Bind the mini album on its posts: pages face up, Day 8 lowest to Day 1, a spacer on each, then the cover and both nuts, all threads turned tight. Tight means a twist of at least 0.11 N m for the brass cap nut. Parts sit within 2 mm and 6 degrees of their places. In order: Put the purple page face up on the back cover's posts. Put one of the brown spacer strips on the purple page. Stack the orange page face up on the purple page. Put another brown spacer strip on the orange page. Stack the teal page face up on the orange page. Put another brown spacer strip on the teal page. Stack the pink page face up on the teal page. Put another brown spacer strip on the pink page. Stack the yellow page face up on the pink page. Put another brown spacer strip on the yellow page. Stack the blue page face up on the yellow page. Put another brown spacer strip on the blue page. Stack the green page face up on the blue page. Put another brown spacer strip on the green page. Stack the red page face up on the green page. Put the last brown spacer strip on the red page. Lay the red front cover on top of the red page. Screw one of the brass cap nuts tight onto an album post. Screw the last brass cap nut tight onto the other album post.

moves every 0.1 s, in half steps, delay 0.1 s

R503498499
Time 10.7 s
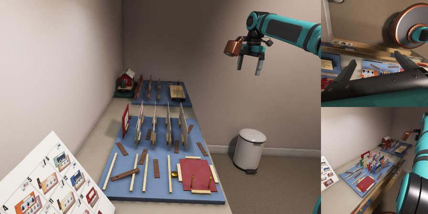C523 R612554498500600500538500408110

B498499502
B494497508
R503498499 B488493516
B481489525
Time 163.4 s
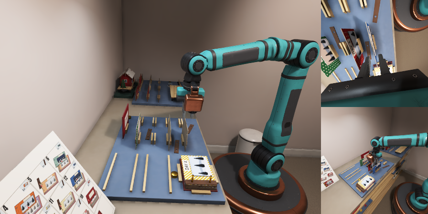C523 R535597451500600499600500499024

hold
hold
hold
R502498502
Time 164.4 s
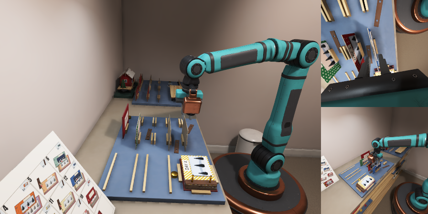C523 R534601453500600500600500499024

R504540504
R502528502
R502514502
hold
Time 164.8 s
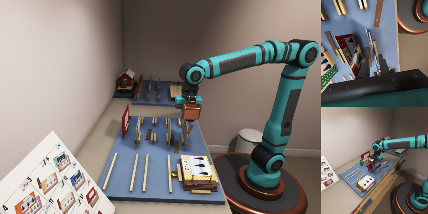C523 R534608454500600500600500499024

hold
R502496502500502500476
hold
hold
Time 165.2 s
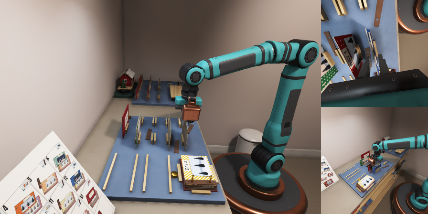C523 R534608454500600500600500498011

R502498502
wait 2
R502490502
R502478502
R502452502
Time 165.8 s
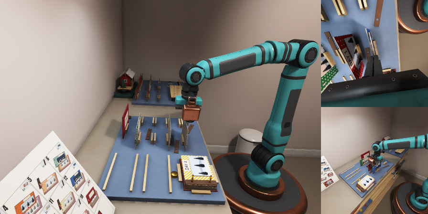C523 R534608454500600500600500498001

R502430500
R500410494498502498500
R494404484494506494500
R483420460488512488500
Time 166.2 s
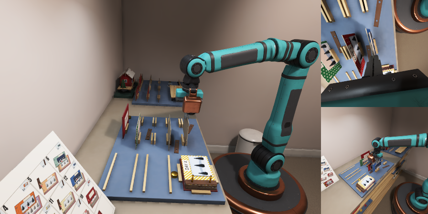C523 R534598453500600500600500498001

R472444439483518481500
R464466418481524473500
R459478411480526470500
R453484409478528468500
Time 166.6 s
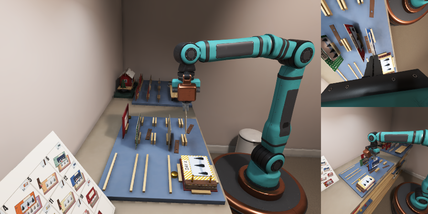C523 R530586444509599491599490489001

R448488411479528467500
R441492414479528465500
R433498417481526463500
R432508425481526462500
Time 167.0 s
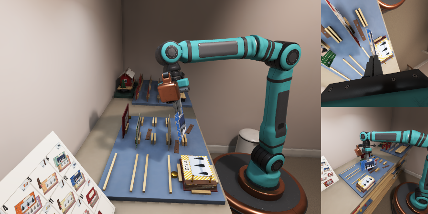C523 R521584428526594476592468475001

R431520432482526462500
R432538443482526462500
R433554451485524461500
R433566457487522460500
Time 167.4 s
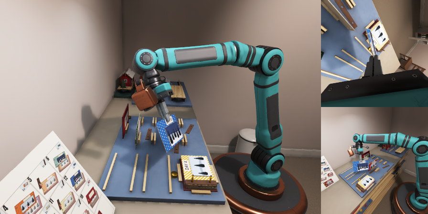C523 R509587415541583462577446466001

R434570461487522460500
R434572463489520458500
R440574466490518460500
R452578472490514468500
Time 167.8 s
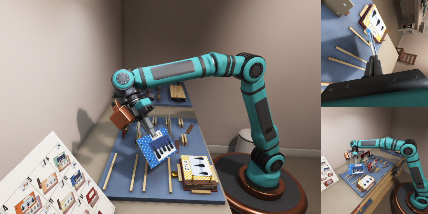C523 R497599408554568450556427462001

R468578481494510479500
R485562492497504490500
R496540498499502496500
R500518503
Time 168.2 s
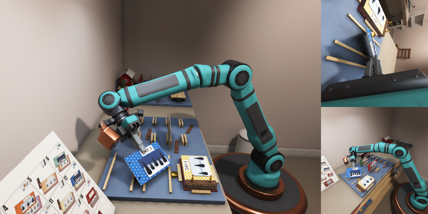C523 R490613403560557444542418462001

hold
hold
hold
hold
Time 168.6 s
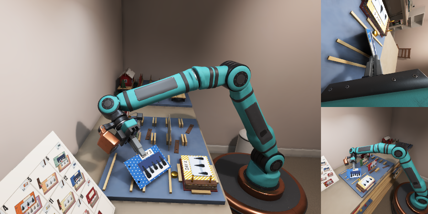C523 R489616403561556444541417462001

R501498501500500500540
R501498501500500500540
R501498501500500500540
R501496501500500500540
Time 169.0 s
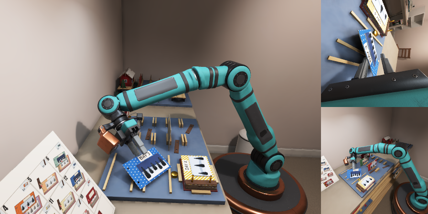C523 R489616403561556444541417462043

R501496501500500500540
R501496501500500500536
hold
hold
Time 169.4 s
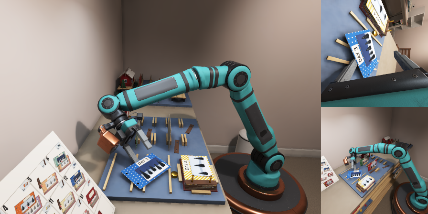C523 R490615403561556444541417462109

R500502503501500501500
R498500504503500503500
R496500501507500510500
R493502496514500517500
R495504489520500525500
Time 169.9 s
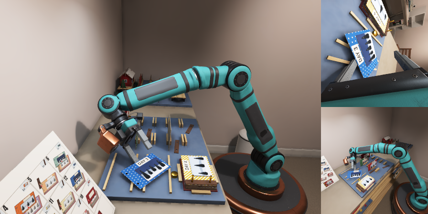C523 R489616403560557444542418461109

R496506481527500529500
R499506479530500532500
R499504479531500534500
R499506479530500535500
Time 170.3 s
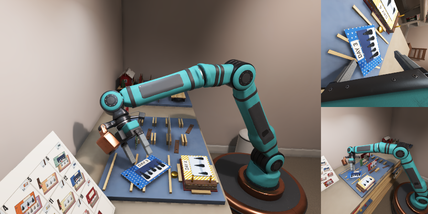C523 R488617400550574454554432450110

R498506477530500535500
R498506477530500535500
R498508477531500534500
R499508482531500534500
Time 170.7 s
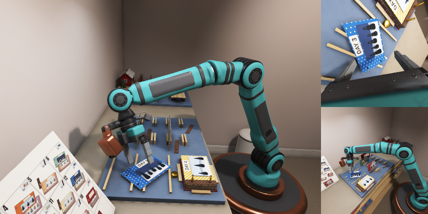C523 R487619396533589469565455439110

R500506486530500535500
R500506492530500535500
R502504496529500533500
R501504499525500526500
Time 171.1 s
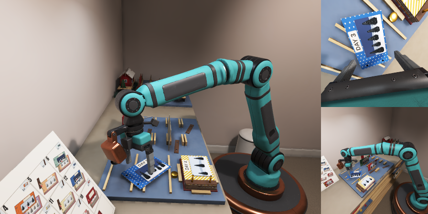C523 R487621393514598487572481433110

R501502501518500519500
R500500503511500512500
hold
hold
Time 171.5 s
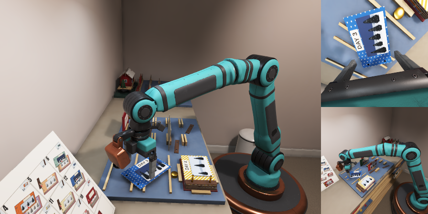C523 R487622393501600500573499432110

hold
R501504501
R501510501
R501522501
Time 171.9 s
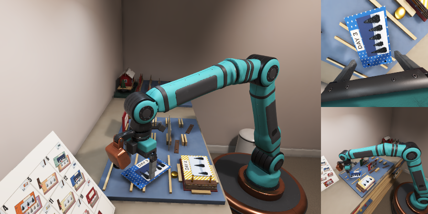C523 R487622393500600500573500432110

R501528501
R501530501
R501526501500502500500
R501518501
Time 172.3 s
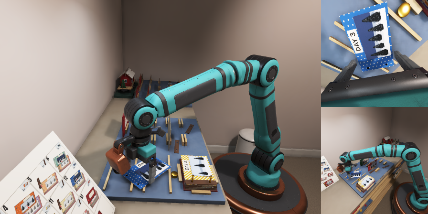C523 R487628393500600500573500432110

R501510501
R501504501
hold
R501498501499500501489
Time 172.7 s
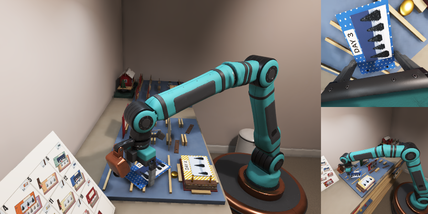C523 R487630393500600500572500431110

hold
hold
hold
hold
R501496501500500500493
R501496501500500500504
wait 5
R503488503500498500500
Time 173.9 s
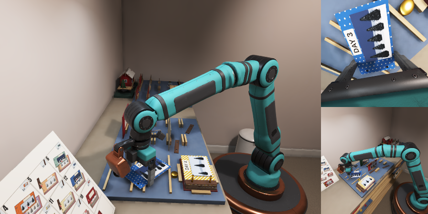C523 R487630393500600500572500431104

R506476503500494500500
R516446502500486500500
R528422501500476500500
R552414502500466500500
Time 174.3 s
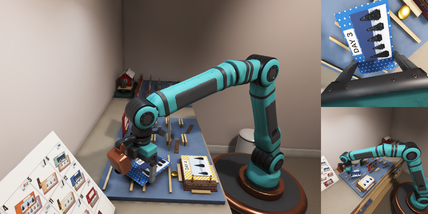C523 R488625393500600500576500435104

R578426503500458500500
R605454505500454500500
R625478503500454500500
R636492504499454498500
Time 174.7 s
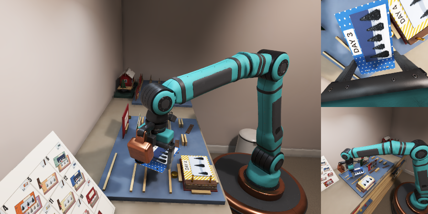C523 R502614393499600500590501456104

R640496503499454498500
R636496506499454498500
R633498506500456500500
R609502506500464500500
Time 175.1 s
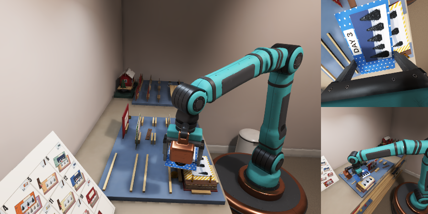C523 R526614393499600500599501483104

R583504503500474498500
R546506502500486498500
R520504501
R506502502
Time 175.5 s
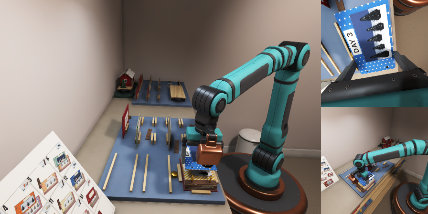C523 R539615394499600500600501498104

hold
hold
hold
R500498498
R500498490
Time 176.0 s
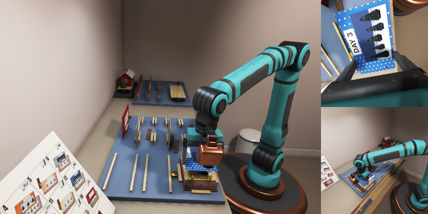C523 R540615394500600500600500498104

R502500482
R502502476
R502506480
R502510488
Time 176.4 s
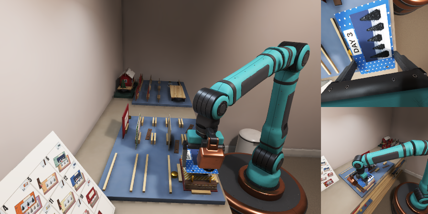C523 R540616390499600500600501498104

R502514496
R502518502
R500526502
R500532502
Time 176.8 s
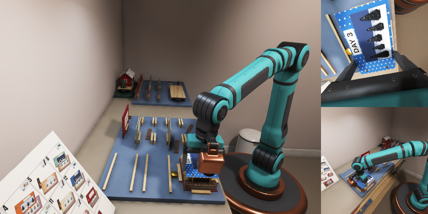C523 R540619389500600500600500498104

R502530502500498502500
R502522502
R502512502
hold
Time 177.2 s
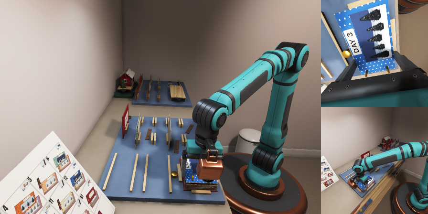C523 R540624389499600500600501499104

hold
R502500502500500500510
hold
hold
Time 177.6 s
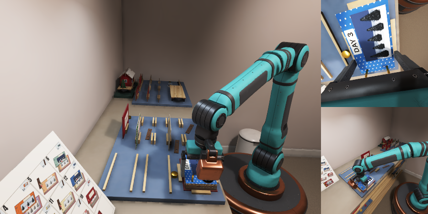C523 R540625389499600500600501499110

R500496502
hold
hold
hold
R502488502
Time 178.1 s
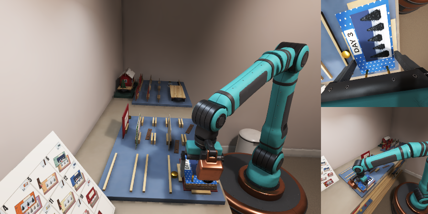C523 R539625389499600500600501499110

R502476504
R504458518500496500500
R504446536500488500500
R506448570500476500500
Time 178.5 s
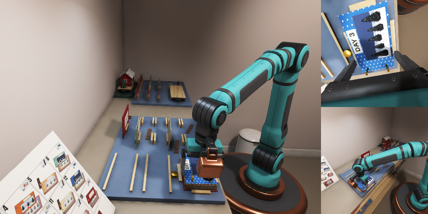C523 R539622390499600500600501500110

R508458598500466500500
R509472619500460500500
R512478626500458500500
R511486630500456500500
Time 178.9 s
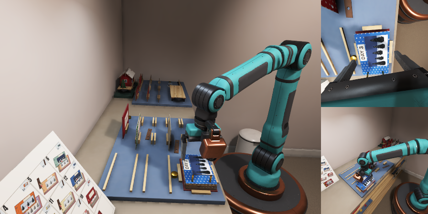C523 R540614404499600500598501518110

R511492632502456500500
R510496631502456501500
R512498632502456501500
R510498631503454499500
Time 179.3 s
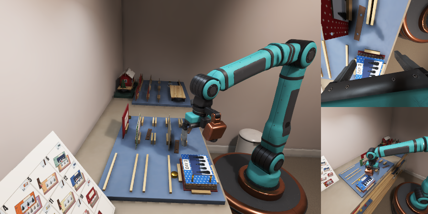C523 R542613427499600499590501543110

R512498633503454499500
R510500634503456499500
R511504633500456500500
R509512631500456500500
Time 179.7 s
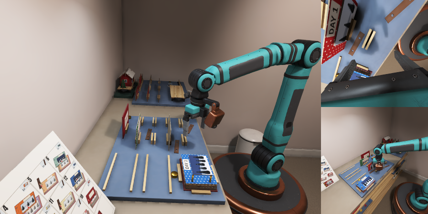C523 R544613450500600499575501566110

R510520630503456500500
R510528626503456500500
R510532617503458500500
R507534596503468501500
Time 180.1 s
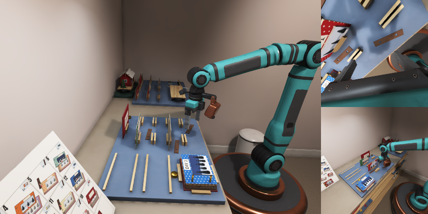C523 R545616472500600499554501584110

R506534568502478499500
R503526538502488499500
R501518517
hold
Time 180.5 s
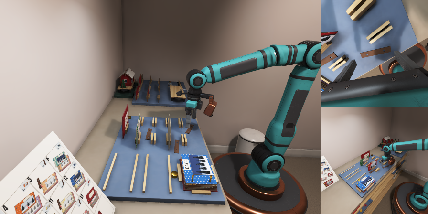C523 R546622485500600499540501592110

hold
hold
R503502501
R501510502
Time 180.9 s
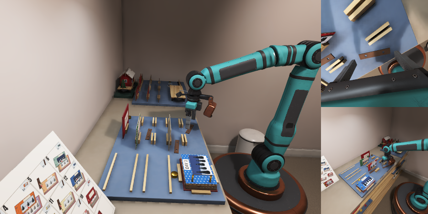C523 R546623486500600500539500592110

R501522502
R501530502
R501532502
R503528503
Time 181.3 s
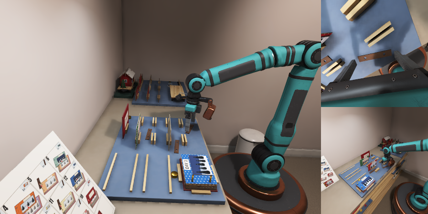C523 R546627486500600500539500592110

R502518504
R501510502
hold
hold
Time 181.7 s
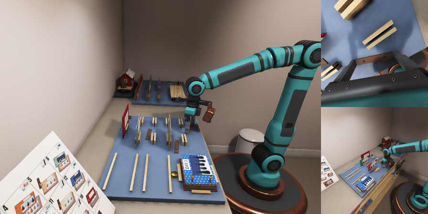C523 R546631486500600500539500592110

hold
R503498501500500500491
hold
hold
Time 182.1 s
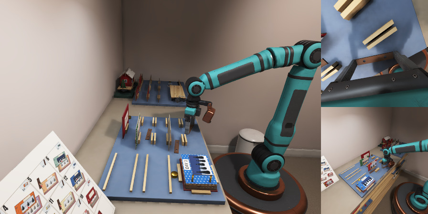C523 R546631486500600500539500592104

R501498502500500500495
hold
hold
hold
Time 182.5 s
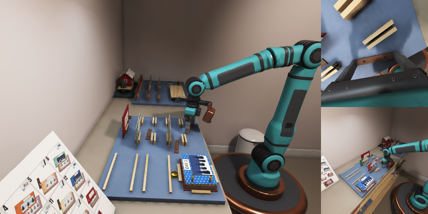C523 R546631486500600500539500592104

hold
hold
R503490501
R502480499
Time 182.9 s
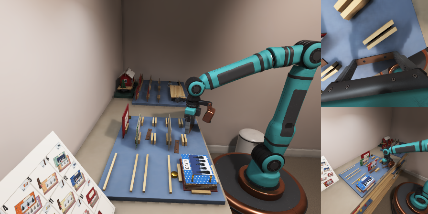C523 R546631486500600500539500592104

R501460487500506500500
R499444468500512500500
R497442434500522500500
R496450402498532501500
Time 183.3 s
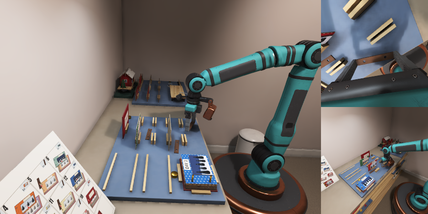C523 R546624482500600500544499590104

R493462380498538501500
R493466372498542501500
R493468370498544501500
R495470368497544500500
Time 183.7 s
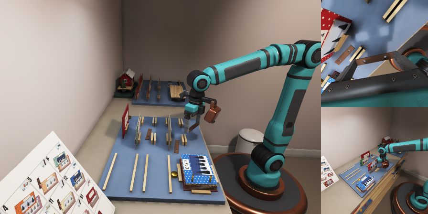C523 R544617462500600501563499577104

R493472368497544500500
R492476366497542500500
R492484366497542500500
R493492367497544500500
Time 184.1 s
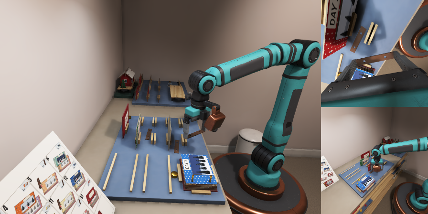C523 R543613438500600501582500558104

R493496366497544501500
R494498365498544499500
R492498363498544499500
R492500363498544499500
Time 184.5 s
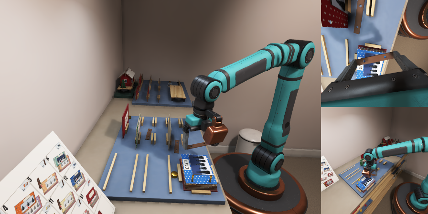C523 R542612415500600501594500534104

R491500365497544501500
R493500370498542501500
R495502391498534502500
R497506417498526500500
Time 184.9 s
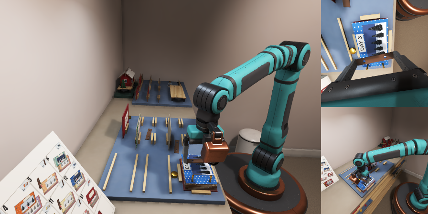C523 R540612391500600500600500508104

R497506452498516500500
R499506478
hold
hold
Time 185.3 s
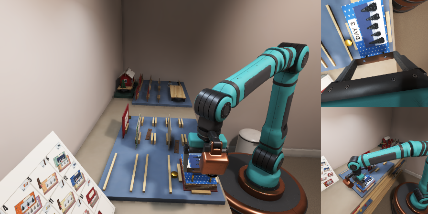C523 R539614382500600500600500499104

hold
R502500500
R502502496
R502506494
R500510496
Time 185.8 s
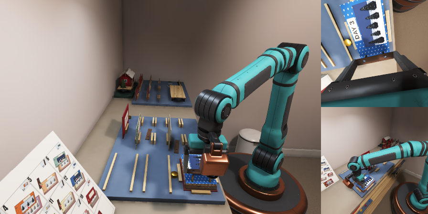C523 R540614382500600500600500499104

R500514498
R502518500
R502526502
R502532502
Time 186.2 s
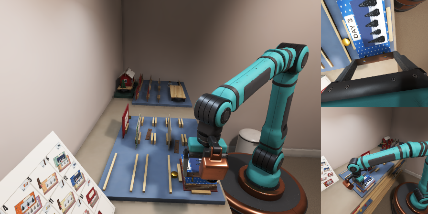C523 R539617381500600500600500499104

R502532502
R502524502
R502512502
hold
